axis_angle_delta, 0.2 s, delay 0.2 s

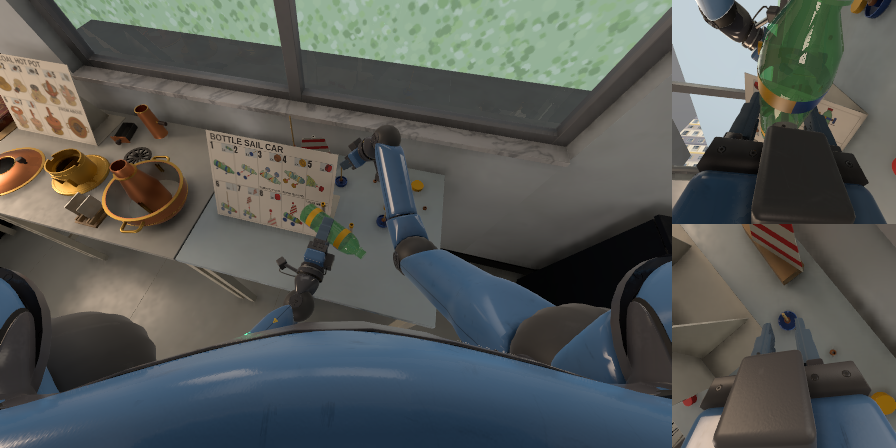R 697 -53 141, 40 41 -82, 71 -71 0, 32. L 424 18 171, 95 -31 -5, -4 4 -100, 61. Base. Camera 95 -1 803, 48 -1 -88, -2 -100 0

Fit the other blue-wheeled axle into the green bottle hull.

right position: 1.5 1.6 -3.1; rotation: -0.04 -1.00 -0.02 0.4
left position: 0.0 0.0 0.0; gripper: 5.9
